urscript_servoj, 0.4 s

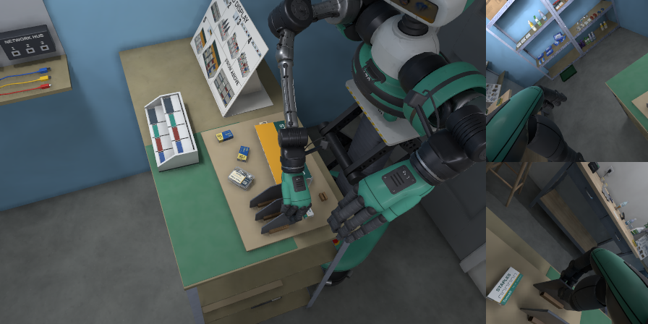R joints 110 -9 -120 77 114 -23 -18, 433 246 947, 21 3 -98, -2 100 3, 0, tips 15 40 124, 24 54 125, 7 54 125, -9 40 60, -21 39 54. L joints 11 113 23 91 110 -82 10, 432 445 1311, 0 0 -100, -100 0 0, 96, tips 15 12 123, 21 -106 124, 4 -106 125, -13 -107 122, -28 -104 102. Torso joints 292. Base. Camera 756 674 1926, -21 -53 -82, -94 34 3
servoj([1.9150, -0.1636, -2.0979, 1.3403, 1.9837, -0.4013, -0.3139]) # right
rq_move(255) # right
set_thumb([0.015, 0.040, 0.124]) # right
set_index([0.024, 0.054, 0.125]) # right
set_middle([0.007, 0.054, 0.125]) # right
set_ring([-0.009, 0.040, 0.060]) # right
set_little([-0.021, 0.039, 0.054]) # right
servoj([0.1996, 1.9689, 0.4072, 1.5812, 1.9136, -1.4225, 0.1685]) # left
rq_move(0) # left
set_thumb([0.015, 0.012, 0.123]) # left
set_index([0.021, -0.106, 0.124]) # left
set_middle([0.004, -0.106, 0.125]) # left
set_ring([-0.013, -0.107, 0.122]) # left
set_little([-0.028, -0.104, 0.102]) # left
set_torso([0.292])
set_base([0.000, 0.000, 0.0000])

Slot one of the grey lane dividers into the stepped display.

servoj([1.9263, -0.0792, -1.9282, 1.3859, 1.8771, -0.5626, -0.2635]) # right
set_thumb([0.016, 0.050, 0.121]) # right
set_index([0.022, 0.049, 0.123]) # right
set_middle([0.006, 0.049, 0.123]) # right
set_ring([-0.010, 0.041, 0.057]) # right
set_little([-0.021, 0.041, 0.052]) # right
servoj([0.1959, 1.9727, 0.4146, 1.5754, 1.9165, -1.4259, 0.1670]) # left
set_torso([0.290])
